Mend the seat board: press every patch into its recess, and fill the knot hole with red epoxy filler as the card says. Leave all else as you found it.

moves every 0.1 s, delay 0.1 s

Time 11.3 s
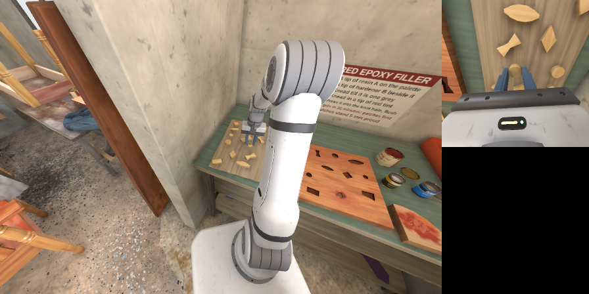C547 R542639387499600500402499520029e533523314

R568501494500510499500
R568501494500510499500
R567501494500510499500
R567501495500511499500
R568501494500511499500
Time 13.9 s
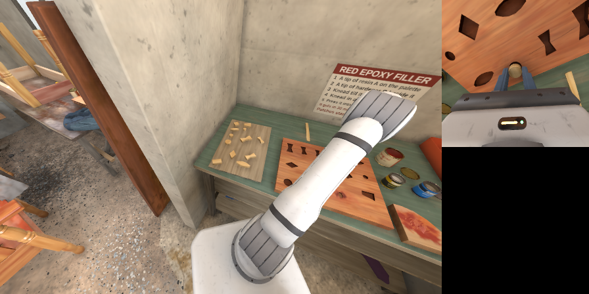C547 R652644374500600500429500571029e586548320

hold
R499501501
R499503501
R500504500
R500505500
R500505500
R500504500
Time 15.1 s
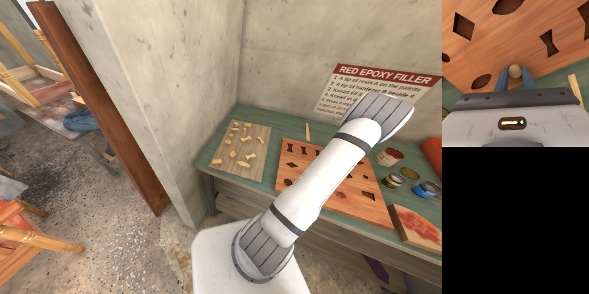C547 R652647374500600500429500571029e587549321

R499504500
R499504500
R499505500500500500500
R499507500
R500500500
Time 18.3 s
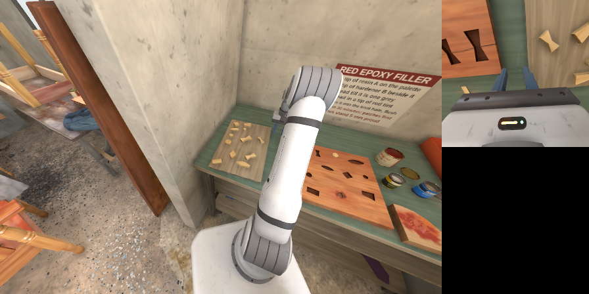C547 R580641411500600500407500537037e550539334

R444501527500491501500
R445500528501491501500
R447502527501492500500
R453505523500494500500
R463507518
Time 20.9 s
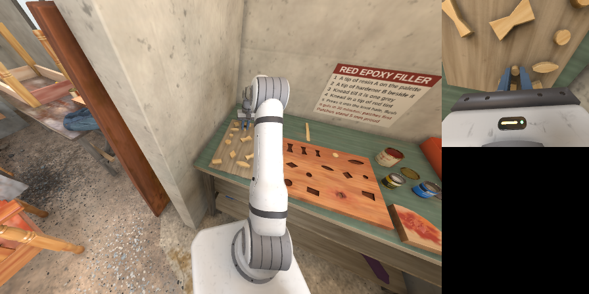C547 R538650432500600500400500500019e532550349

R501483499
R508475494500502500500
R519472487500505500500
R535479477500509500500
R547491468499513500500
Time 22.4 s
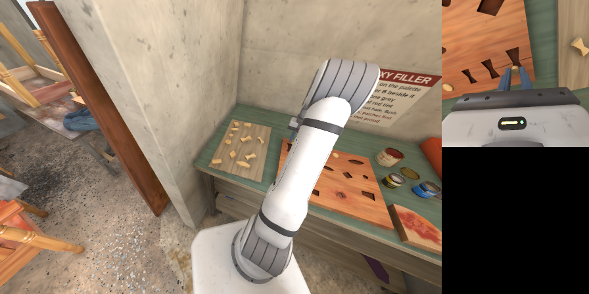C547 R601639388500600500416500554019e557533322

R554500464500514500500
R554500464500514500500
R555500464500514499500
R554500463499514499500
R554501463499514500500
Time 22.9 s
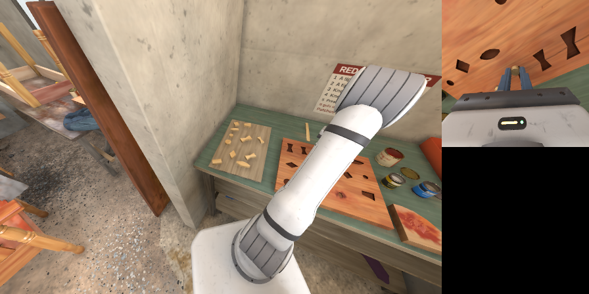C547 R629639369500600501433500574019e570533314

R554501464500514500500
R555500464500514499500
R554500464500514499500
R549503467500513500500
R543505471500510500500
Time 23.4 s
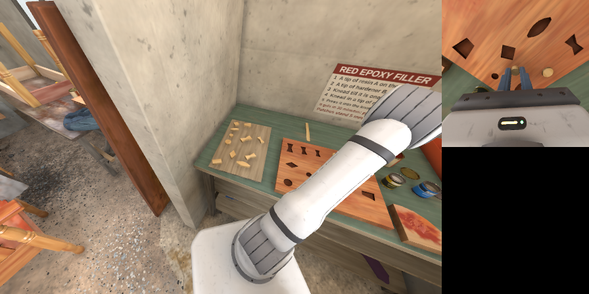C547 R658639349500600501454499589019e585539307

R531508479499506499500
R519510487499503499500
R509508495
R503503498
hold
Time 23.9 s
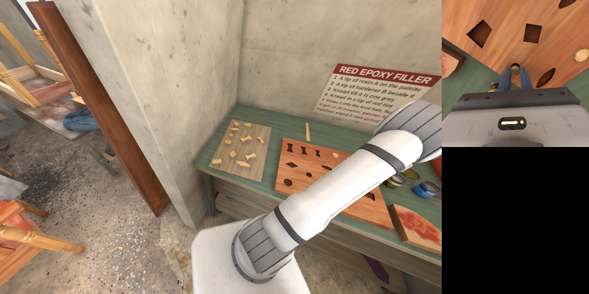C547 R670643341500600500462500592019e594546304

hold
hold
R500502501
R499504501
R499505501
R499505500
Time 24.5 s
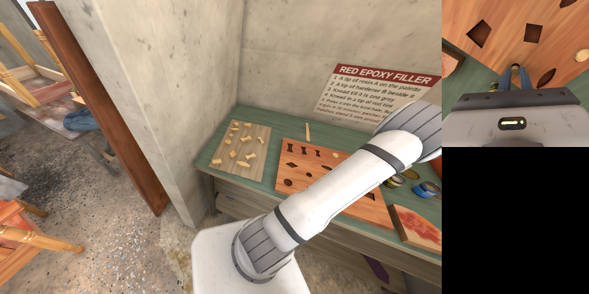C547 R670644341500600500462500592019e594546304

R500505500
R500504500
R500503500
R500503500
R500504500
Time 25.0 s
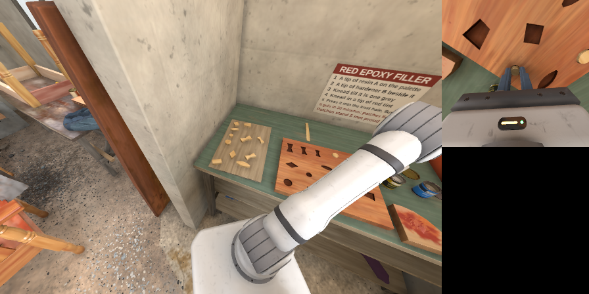C547 R670646341500600500462500592019e595547305

R500504500
R500504500
R500504500
R500505500
R500504500
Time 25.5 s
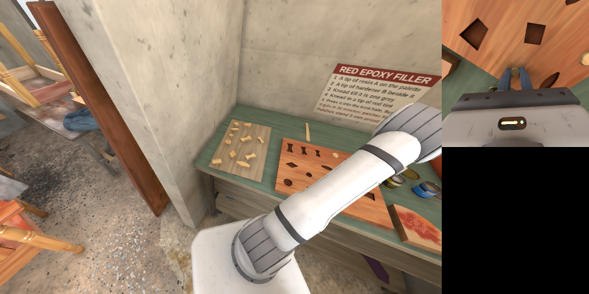C547 R670649341500600500462500592019e595548305

R500506500
R500500500
hold
hold
hold
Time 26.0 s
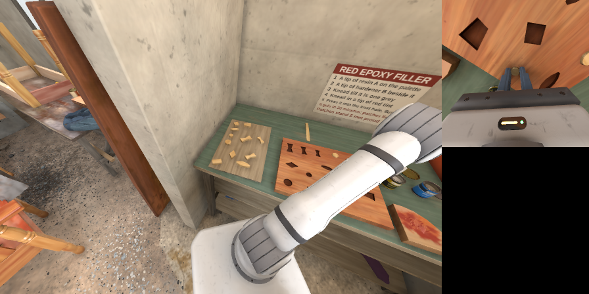C547 R670648341500600500462500592019e595547305

hold
hold
R500500500500500500510
R500500500500500500506
hold
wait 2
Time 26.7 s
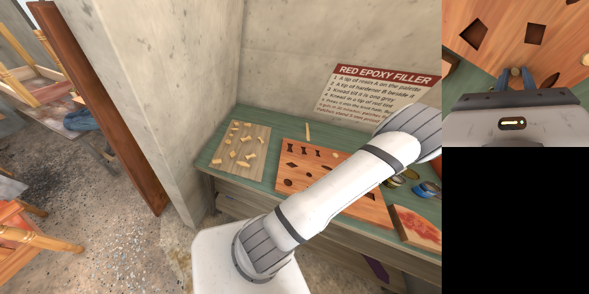C547 R670649341500600500462500592025e595548305

R500494500
R499486500
R489480505500498500500
R474480512500495500503
R459486520500492500500
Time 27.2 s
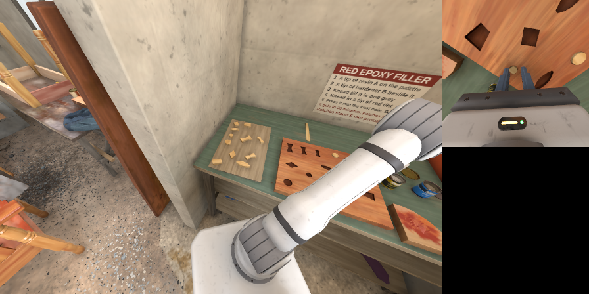C547 R666643343500600500460500592025e593545305

R449494525500491500504
R444499527500490500500
R442500528500490500500
R442500527500490501500
R443500527500490501503
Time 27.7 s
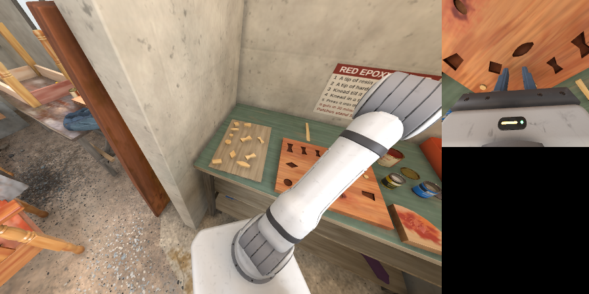C547 R639640356501600500444501583029e577534308

R443500528500490501500
R442500528500490501500
R443500528501490500500
R443500527501490500503
R443500528500490501500
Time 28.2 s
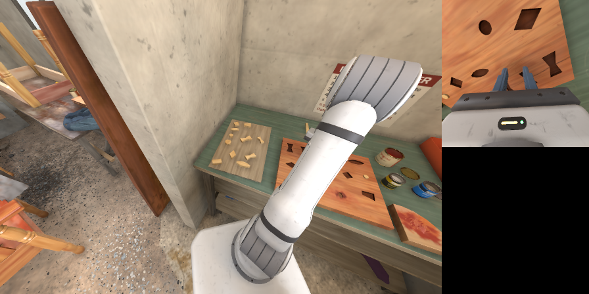C547 R608640371501600500430501571035e562529312

R443500528500490501500
R443500528500490501500
R442500527500490501503
R443500528500490500500
R443500528500490500500
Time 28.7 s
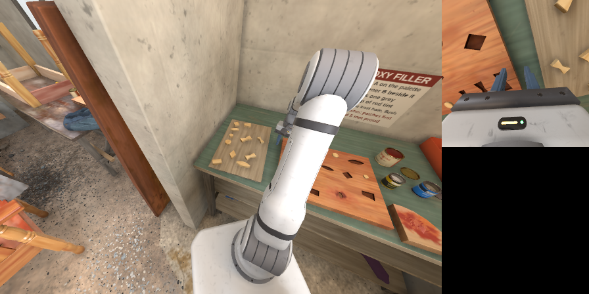C547 R578641387500600500418501557038e549527317

R443500528500490501500
R443501528501490501503
R443501528501490501500
R443500527500490501500
R443500528500490500500
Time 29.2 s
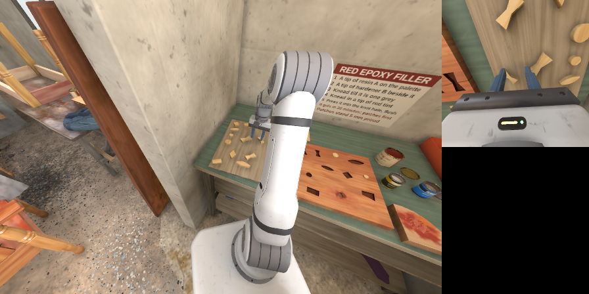C547 R547641402500600500409500541041e537529325

R443501528500490500500
R447503526500491501500
R455505522500494501500
R467507517501497501500
R478507511
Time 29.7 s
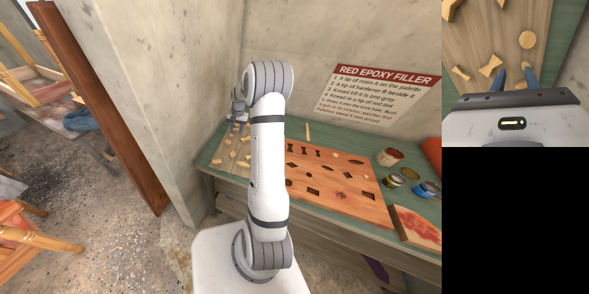C547 R520642415501600499404501527041e525536335

R489504505
R496501502
R499500500500500500500
hold
hold
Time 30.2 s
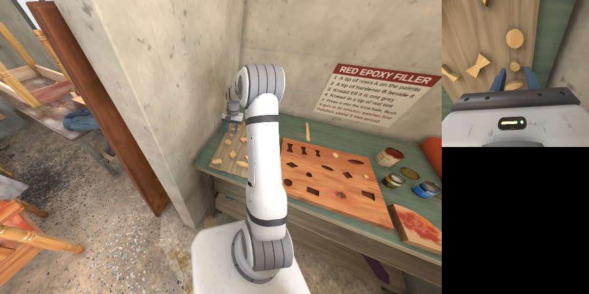C547 R516644417500600500404500527041e522539337

R501502500
R501506500
R501509500
R500510499
R500510499
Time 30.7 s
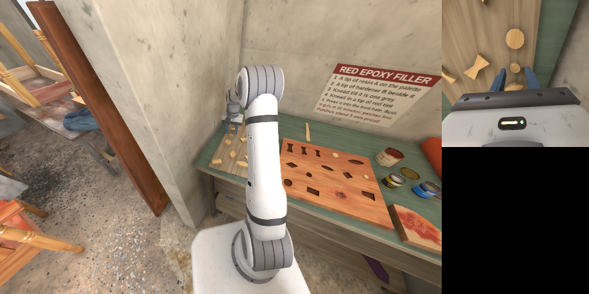C547 R516647417500600500404500527041e522539338

R500509500500500500473
R500505500
hold
hold
R500500500
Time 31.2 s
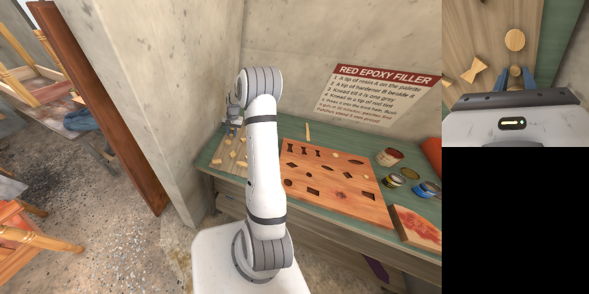C547 R516650417500600500404500527027e522541340

hold
hold
R500494500
R501485500
R507476495500502500500
R516471487500503500500
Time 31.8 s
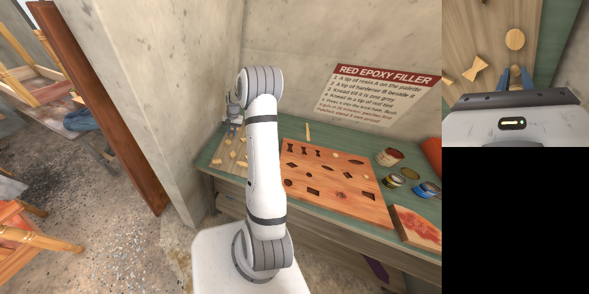C547 R516647417500600500404500527024e522540338

R529477476500505500500
R541489466500507500500
R549499461500508500500
R550501460499508500500
R550500460499508500500
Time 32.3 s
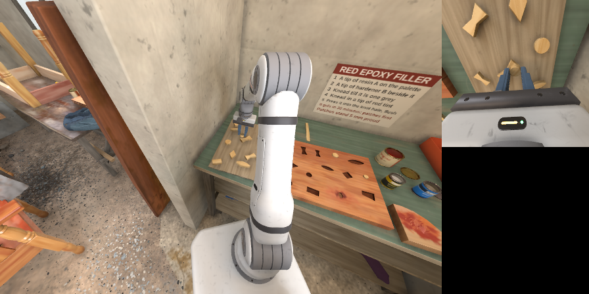C547 R533639404500600501407499536024e529529325

R550500460499508499500
R550500460500509499500
R550500460500509499500
R551500460500508499500
R551500460499508500500
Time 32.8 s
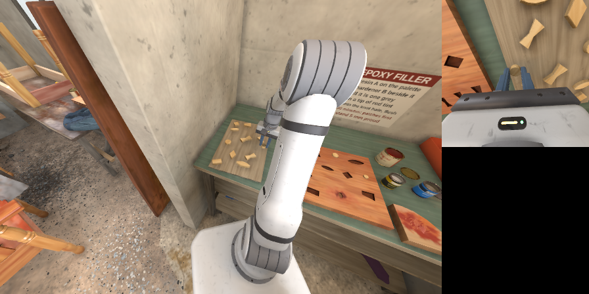C547 R559639382500600501414499551024e539523312

R550500460499508500500
R550500460499508499500
R550501460500508499500
R551501461500509499500
R547503463499508499500
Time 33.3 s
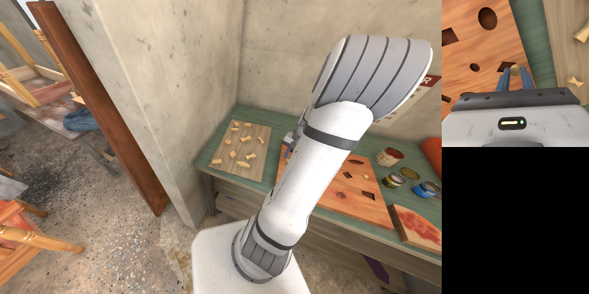C547 R585639360499600501422499563024e547520301

R541505468499506499500
R530508477
R519510486499502500500
R509507494
R504503498
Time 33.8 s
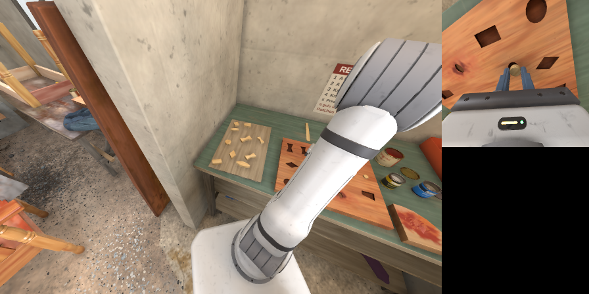C547 R604642345500600500429500570024e555521298

hold
hold
hold
R499502501
R500504502
R500505502
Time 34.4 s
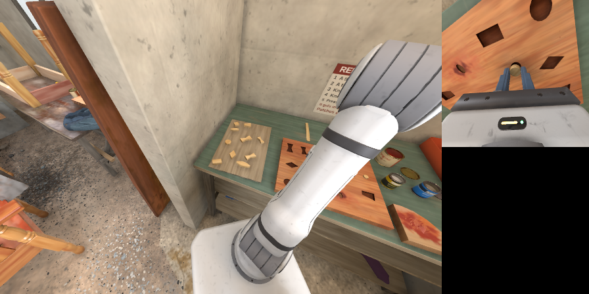C547 R605643345500600500429500570024e556521298

R500505501
R500504500
R500504500
R500504499
R500504499
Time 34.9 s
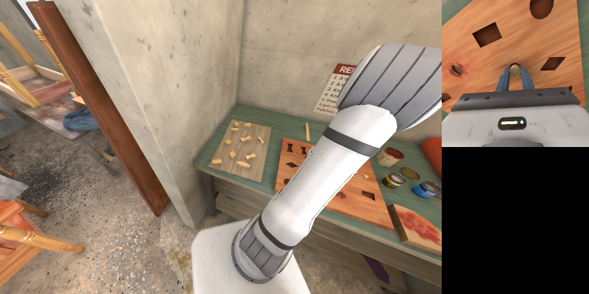C547 R605646345500600500429500570024e557522300

R500503500
R500504500
R500505500
R500505500
R500504500
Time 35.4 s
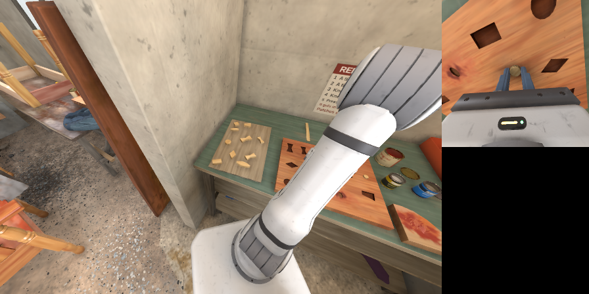C547 R605648345500600500429500570024e558523301

R500500500
hold
hold
hold
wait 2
R500500500501500500510
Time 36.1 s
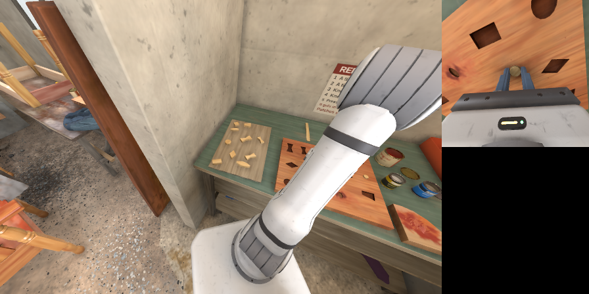C547 R605649345500600500429500570024e558523301

R500500500501500500506
hold
hold
R500498500
R500489500
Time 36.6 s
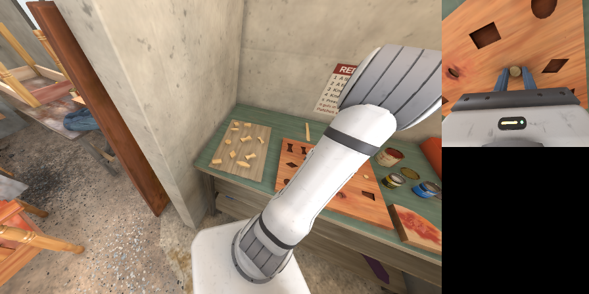C547 R604649345500600500429499570030e558523301

R496481503500499500503
R481480511500496500500
R466484521500493500504
R453491528499490500500
R446497532500488500503
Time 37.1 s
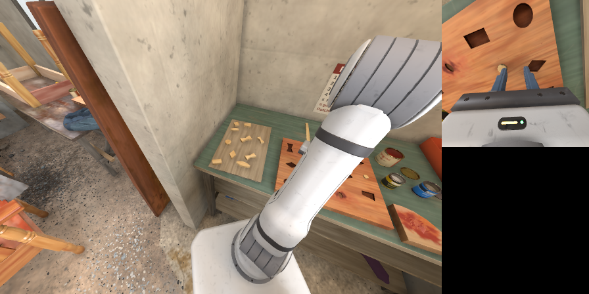C547 R595640351500600500424500565036e551520298

R442500534500487500500
R442501534500487500504
R442501535500487501500
R442501535501487501503
R442501534501487501500
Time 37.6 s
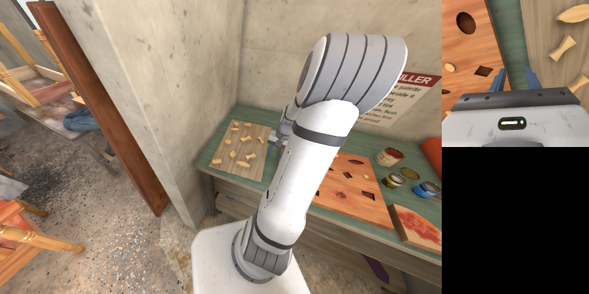C547 R564640370501600500411501545046e541520304

R442500534500487501503
R442501535500487501500
R442501536500487501504
R442501535500488501500
R443502534501488501500
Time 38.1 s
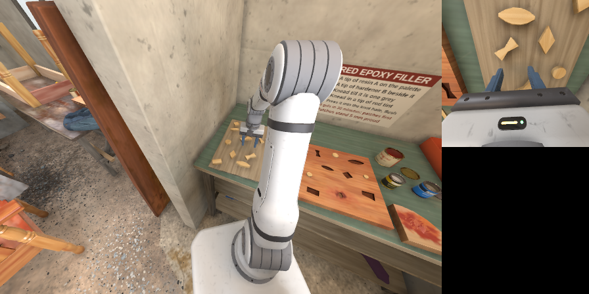C547 R534640388501600499403501523053e531523315

R448505531501490501500
R456507526500493501500
R469507519
R481506512501499500500
R491504506
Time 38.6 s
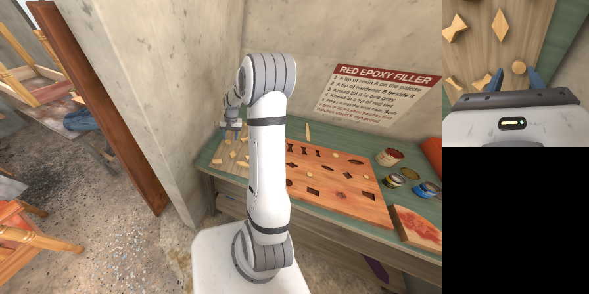C547 R512643402500600499401501510053e521530326

hold
R500500500500500501500
hold
hold
R500504500
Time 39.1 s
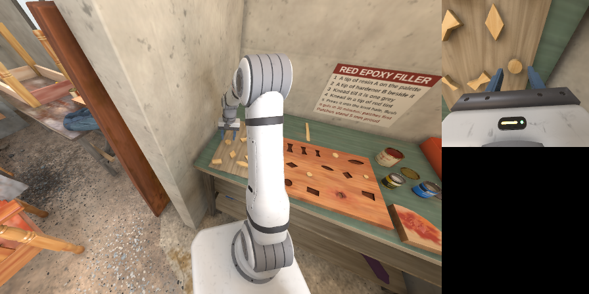C547 R510644403500600500401500510053e520531328

R501508500
R501511500
R500510500
R500509500
R500508500
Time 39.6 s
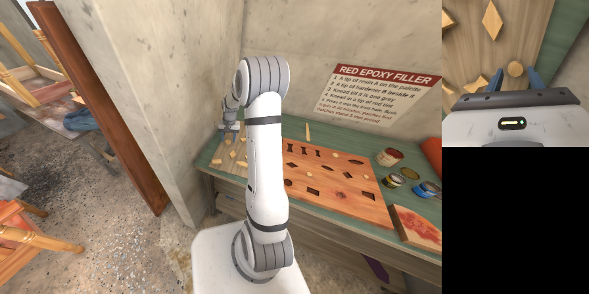C547 R510648403500600500401500510053e520533329

hold
hold
R500500500500500500472
hold
hold
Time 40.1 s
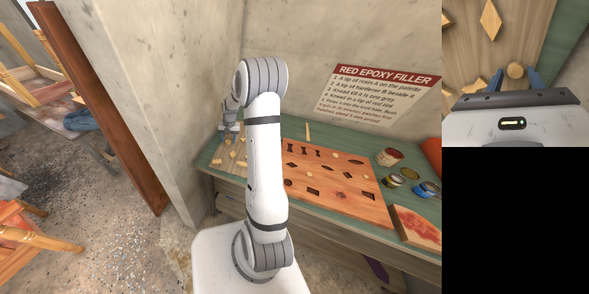C547 R510650403500600500401500510051e519533331

hold
hold
hold
R500498500
R500491500
R501483499
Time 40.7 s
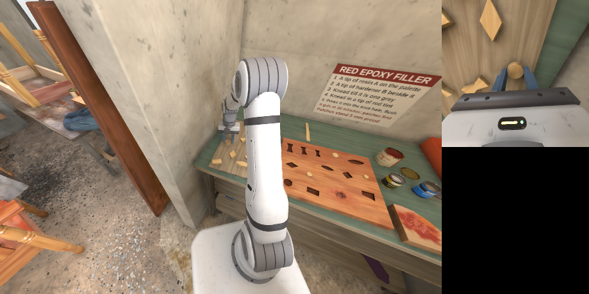C547 R510650403500600500401500510035e519533331

R507474493
R514471485500502500500
R525480475500503500500
R533493468500504500500
R536500464500505500500
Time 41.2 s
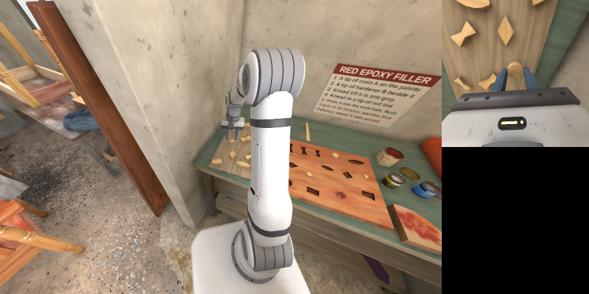C547 R516639397500600501401500512035e523527321

R536500463499505500500
R537500463499505499500
R537500463500505499500
R536500463500504500500
R536500463500505500500
